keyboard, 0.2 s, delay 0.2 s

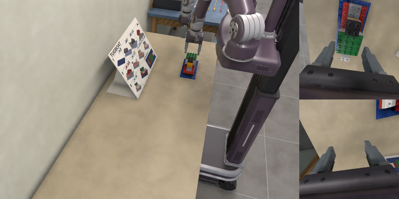R 245 822 1447, 0 100 -1, -27 -1 -96, 72. L 275 832 1245, 0 100 0, -97 0 25, 67. Base. Camera 954, 1 71 71, 100 -2 0

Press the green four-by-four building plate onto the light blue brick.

L> a10 r25 s37
